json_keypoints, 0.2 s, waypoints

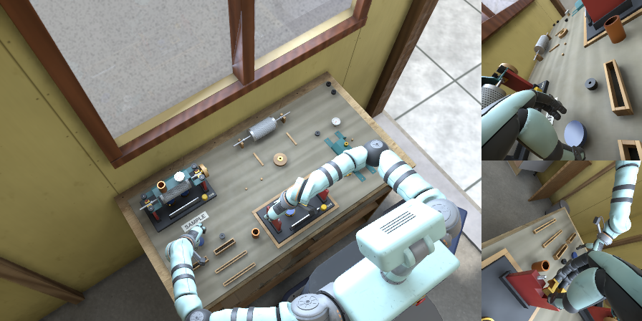R 408 93 152, 26 -12 -96, 2 99 -12, 12, tips 12 27 105, 19 52 105, 5 52 105. L 512 358 43, 0 0 -100, -63 78 0, 54, tips 13 -6 104, 20 -72 105, 5 -72 105. Base. Camera 45 435 1609, 37 -22 -90, -55 -83 -3
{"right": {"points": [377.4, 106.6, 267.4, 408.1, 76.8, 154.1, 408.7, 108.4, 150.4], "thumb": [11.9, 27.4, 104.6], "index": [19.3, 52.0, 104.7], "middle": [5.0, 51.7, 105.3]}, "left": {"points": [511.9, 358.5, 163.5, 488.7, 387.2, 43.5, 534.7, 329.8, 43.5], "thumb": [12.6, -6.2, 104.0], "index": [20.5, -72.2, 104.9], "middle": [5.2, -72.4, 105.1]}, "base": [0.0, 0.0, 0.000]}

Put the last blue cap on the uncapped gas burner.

{"right": {"points": [376.9, 108.0, 265.0, 408.3, 82.6, 151.6, 408.8, 102.5, 149.0], "thumb": [11.7, 33.7, 103.0], "index": [19.8, 50.1, 104.1], "middle": [4.9, 48.0, 104.1]}, "left": {"points": [511.9, 359.2, 161.4, 491.4, 384.5, 41.4, 532.0, 333.8, 41.4], "thumb": [12.6, -11.6, 104.0], "index": [19.5, -69.2, 104.9], "middle": [5.2, -70.5, 105.1]}, "base": [-0.1, -0.2, 0.000]}
